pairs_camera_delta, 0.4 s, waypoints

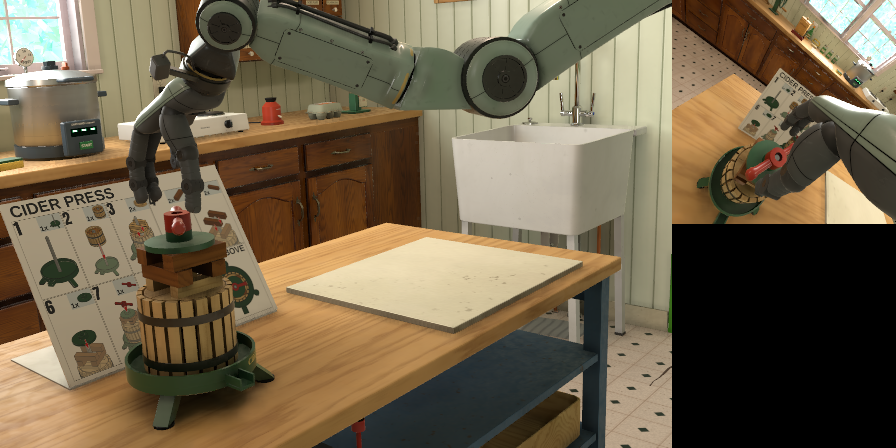R -224 -41 1073, 4 97 23, -73 -13 67, 95, tips 29 -3 148, 31 111 150, 8 111 149, -13 48 80. Base. Camera 482, -5 -97 -23

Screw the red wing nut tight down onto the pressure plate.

position x=+29 y=-43 z=-8 rotation rx=+1.5 ry=-11.2 rz=+4.8 grip=-4 thumb thumb_x=-8 thumb_y=+4 thumb_z=+0 index index_x=+0 index_y=+0 index_z=+0 middle middle_x=+0 middle_y=+0 middle_z=+0 ring ring_x=+0 ring_y=+0 ring_z=+0 | base forward=+0 left=+0 turn_left=+0.0
